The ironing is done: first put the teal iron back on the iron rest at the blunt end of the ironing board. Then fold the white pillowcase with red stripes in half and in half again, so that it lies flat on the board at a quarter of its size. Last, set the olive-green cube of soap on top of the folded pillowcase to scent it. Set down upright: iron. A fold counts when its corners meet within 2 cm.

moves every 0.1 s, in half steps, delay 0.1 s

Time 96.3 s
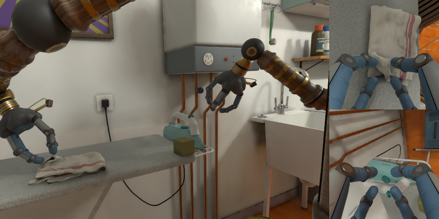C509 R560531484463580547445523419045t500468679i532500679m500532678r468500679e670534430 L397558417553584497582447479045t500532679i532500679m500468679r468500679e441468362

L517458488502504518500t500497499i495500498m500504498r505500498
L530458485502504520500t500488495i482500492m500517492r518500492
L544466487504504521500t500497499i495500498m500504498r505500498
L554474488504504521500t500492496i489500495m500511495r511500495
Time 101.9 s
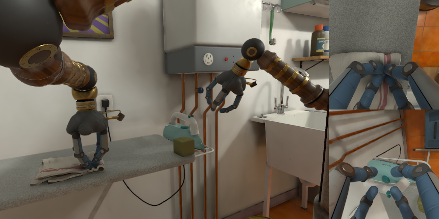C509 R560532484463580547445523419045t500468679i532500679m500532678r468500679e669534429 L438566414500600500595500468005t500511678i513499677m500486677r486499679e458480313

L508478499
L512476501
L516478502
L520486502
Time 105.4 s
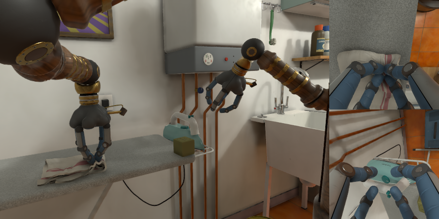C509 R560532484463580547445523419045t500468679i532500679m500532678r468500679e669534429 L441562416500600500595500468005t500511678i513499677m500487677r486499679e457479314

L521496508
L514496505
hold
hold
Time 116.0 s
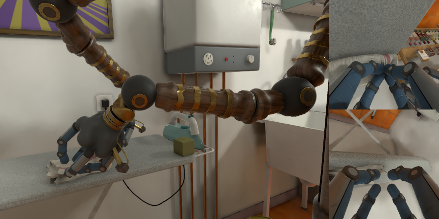C509 R436555384430568522429432483033t500473679i526500678m500526679r474500678e588513390 L448560420473575439596517479005t500511678i512500677m500487677r486499680e437447384

R446516518485506508500
R454514517487506507500
R466512517489506505500
R477510512
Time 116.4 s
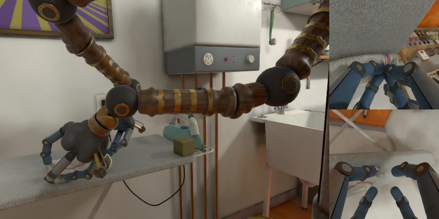C509 R424559388428566519432427494050t500465679i534500678m500534679r465500678e578506391 L448560420473575439596517479005t500511678i512500677m500487677r486499680e437447384

R487508511
R491508509
R491508511
R493506511
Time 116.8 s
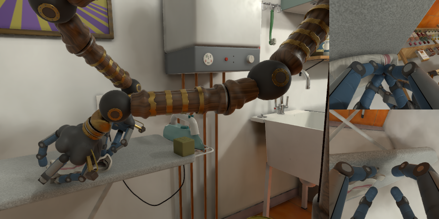C509 R419562391427566518433426497050t500465679i535500679m500535679r465500678e574502392 L448560420473575439596517479005t500511678i512500677m500487677r486499680e437447384

R495508512
R497504506
hold
R498498500
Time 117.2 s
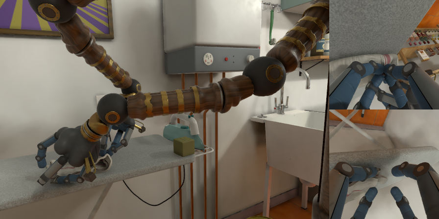C509 R417563393427566518433426497049t500466678i535500679m500535679r465500678e571500393 L448560420473575439596517479005t500511678i512500677m500487677r486499680e437447384

R492496499500500502500
R490496499t500498501
R492498499
R492496501
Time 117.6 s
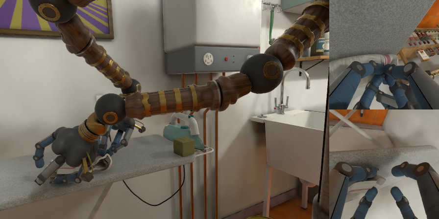C509 R415563393427566518433426497049t500466679i535500679m500535679r465500678e569497394 L448560420473575439596517479005t500511678i512500677m500487677r486499680e437447384

R494496501
R498496500
hold
hold
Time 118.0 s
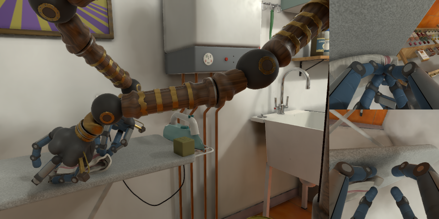C509 R413563393427566518433426497049t500466679i535500679m500535679r465500678e567495394 L448560420473575439596517479005t500511678i512500677m500487677r486499680e437447384

Rt500498500
hold
R504498496
R507498491
R507498489t500499501
R509496489
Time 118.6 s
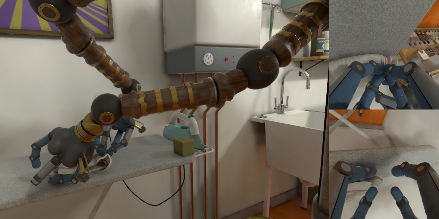C509 R413563392427566518433426497050t500465678i535500679m500535679r465500678e567495393 L448560420473575439596517479005t500511678i512500677m500487677r486499680e437447384

R512486485
R518476482
R526472481
R539474478t500501499e536532482 Le500496502
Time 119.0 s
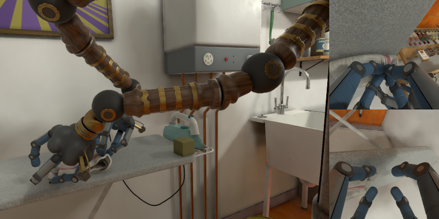C509 R416560388427566518433426497051t500464679i535500679m500535679r465500678e570497392 L448560420473575439596517479005t500511678i512500677m500487677r486499680e437447384

R559474472502500504500e558550480 L502500496511502495500
R582472468501500506500t500501500 L501502494523504488500
R595472476501500506500 L499502492528504485500
R600474486503502506500 L499504492528504485500
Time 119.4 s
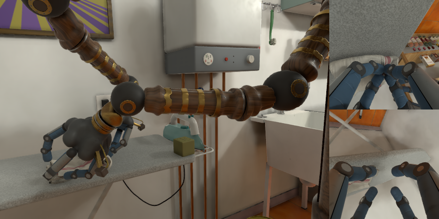C509 R430554382425564518435424497050t500465679i535500679m500535679r465500678e584510389 L448561420477582448597514478005t500511678i512500677m500487677r486499679e436445378

R602478505503502506500 L501506492530504483500
R602478521501500506500 L499506494530506483500e495492411
R602478529501500506500 L499504494530506485500
R602478529503502506500 L499504494528504487500t500473480i463500470m500537470r543501465
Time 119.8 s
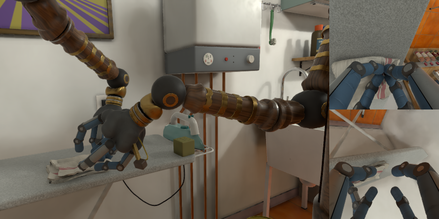C509 R452549384422560518438421496050t500465679i535500679m500535679r465500678e605524393 L448563419486594468597507477004t500511678i512500677m500487677r486499679e434443359

R600480527503502506500 L501502494517502492500t500483487i474501480m500526480r531501476
R594482526 Lt500503497i497501495m500503495r506501492
R572488522502500504500 Lt500517501i515500501m500486501r487501499
R547492515 Lt500519502i518500503m500482503r484500500
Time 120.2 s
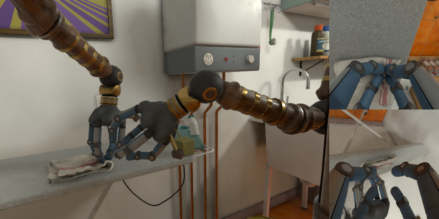C509 R473544390420557519441419495050t500465679i535500679m500535679r465500678e624532402 L448564419490597478597504476008t500514676i514500676m500486676r484500678e434443348

R523496507 Lt500518503i519499504m500481504r483500502
R508498501500502500500 Lt500506501i509500502m500491502r492500502
Lt500499500i502500501m500498501r498500501
L502494498i499500500m500501500r501500500
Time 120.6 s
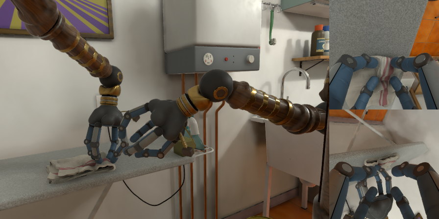C509 R477544392420556520442419495050t500465679i535500679m500535679r465500678e630534405 L447564419490597478597504476044t500532679i531500679m500469679r469500679e434443348

L504484500502502498500t500496498i494500498m500506498r506500498
L504472502504502496500t500492497i488500495m500512495r512500495
R502498498 L500464500506502497500t500501500i501500500m499500500r500500501
L494464495506502497500t500501502i501500502m500499502r499500502
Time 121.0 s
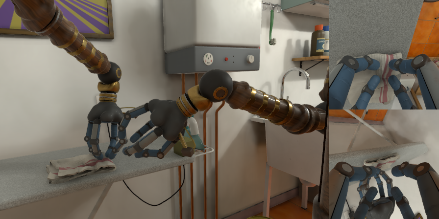C509 R477544392420556520442419495050t500465679i535500679m500535679r465500678e630534405 L447560419492598480597503475029t500525677i523500676m500476676r476500676e434441346

L481472486508502497500t500499502i501500503m500499503r500500503e502472458
L466478476511504495500m500503501r504500500
L443480464513506493500t500495500i495500500m500504500
L428482454515506494500t500493497i490500495m500510495r510500495
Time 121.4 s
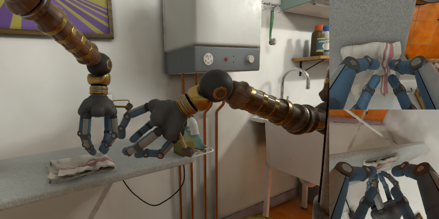C509 R477544392420556520442419495050t500465679i535500679m500535679r465500678e630534405 L442555416495599487596502472030t500525679i525500679m500475679r476500679e435435336

L423484450515504494500t500498500i498500500m500502500r501500500e522480422
L430486454515504494500t500496498i493500497m500507497r507500497
L449490468511504495500t500502501i503500502m500497502r497500502
L468494479506504497500
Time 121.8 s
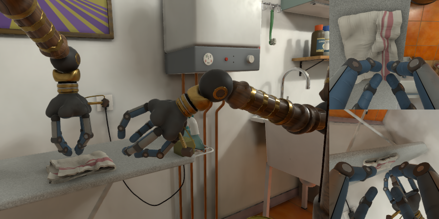C509 R477544391420556520442419495050t500465679i535500679m500535679r465500678e630534405 L425552406500600498595500469019t500520678i518500677m500482677r482500677e440431319

L487494491
L498496498
hold
hold
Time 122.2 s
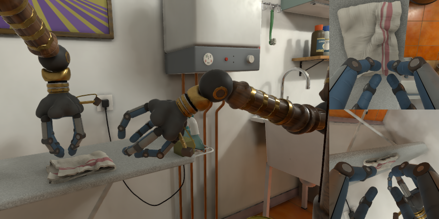C509 R477544392420556520442419495050t500465679i535500679m500535679r465500678e630534405 L422551405501600500595499468024t500522678i522500678m500478678r479500678e441431315

hold
hold
L497510508
L492524517
L489536525
